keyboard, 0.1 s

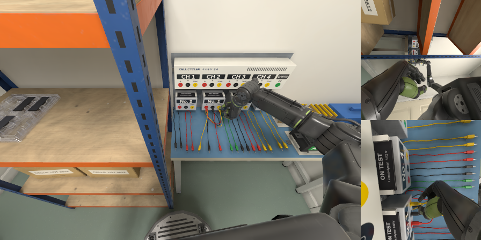R 229 519 536, -52 59 61, 56 78 -28, 1, tips 8 38 123, 16 61 126, 6 45 63, -10 43 56, -22 42 51. L -217 561 -61, 75 -66 5, -7 -15 -99, 10, tips 15 -34 125, 21 -59 126, 4 -59 126, -13 -60 122, -28 -62 109. Base. Head -9 49. Camera 608, 0 75 66, 100 0 0

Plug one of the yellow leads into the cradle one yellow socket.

R> a5 r4 s11 i1 q8 thumb 2 -1 0 middle 0 0 2 ring 0 0 2 L> x1
